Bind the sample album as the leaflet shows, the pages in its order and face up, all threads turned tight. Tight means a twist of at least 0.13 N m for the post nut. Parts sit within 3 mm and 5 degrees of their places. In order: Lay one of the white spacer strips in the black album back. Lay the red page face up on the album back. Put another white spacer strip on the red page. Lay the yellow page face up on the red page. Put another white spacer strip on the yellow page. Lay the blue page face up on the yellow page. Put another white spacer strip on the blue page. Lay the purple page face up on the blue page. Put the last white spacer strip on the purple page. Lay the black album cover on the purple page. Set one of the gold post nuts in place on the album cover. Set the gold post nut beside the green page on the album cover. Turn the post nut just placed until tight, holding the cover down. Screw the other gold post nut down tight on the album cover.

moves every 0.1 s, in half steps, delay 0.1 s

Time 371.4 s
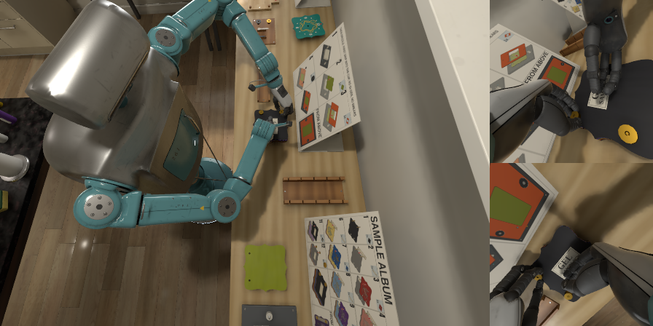C571 R517707366514539591494592461005t515537624i521557625m504557625e475661271 L529712380500600500430500572012t515466623i524439625m506438624e471635448

L503502499500562500500
L503502499500568500500
L503502499501582503500
Rm500517504 L503502499499594502500
L501502498499602502500
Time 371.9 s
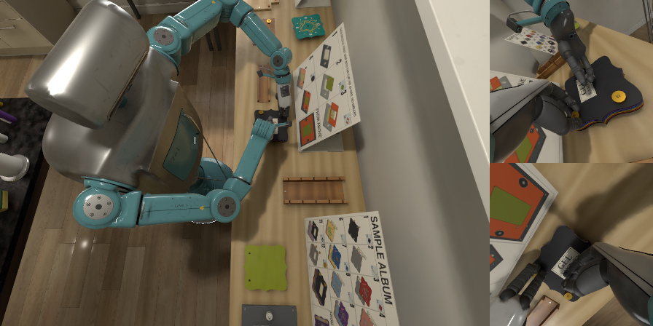C571 R516707366514539591494592461005t515537624i521557625m504556624e475661271 L529711380500600501485499599012t516466624i524440625m506438625e477636444

Rm499517504 L501502498500608500500e568518434
L500502496502612501500
L499502497502612501500
L499502497502612501500e560506417
Rm500516502 L499502497503612502500t500482494m500505498
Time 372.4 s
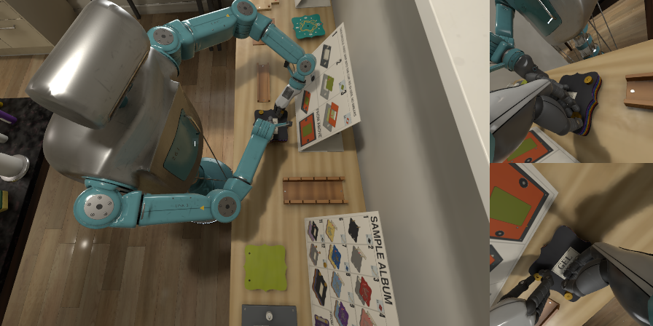C571 R517707366514540591494592461006t515537624i521557625m504558626e475661271 L530712380501600499572500569012t516466624i524440625m506439624e493641428

Rm500515502 L499502497503612502500
L498502499503606502500t500488496i499504498m500503498
L498502499503592502500t500497500i500501500m500501500e520492458
Rm500516502 L497502498502560501500t500501500i500499500m500499500
L498502499502504501500t500501500i500499500m500498500
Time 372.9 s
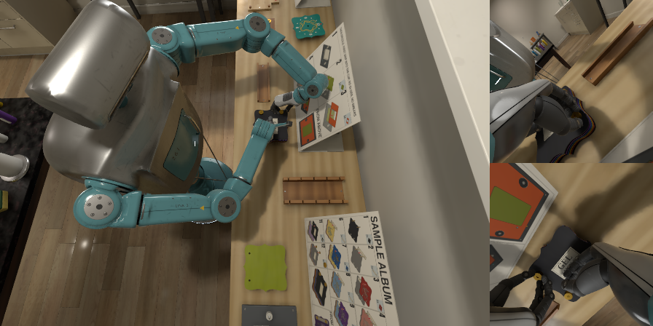C571 R517707366514539591494592461005t515537624i521557625m504557625e475661271 L530711380500600499598499482013t516467625i524440625m506438624e502640412

L499504502502454501500t499501499i500498500m500497500
L499504502502418501500t499501499i500498500
L501502503502398501500i500498500m499500500e474502552
L501502503500390500500m500501500
L501502503500390500500
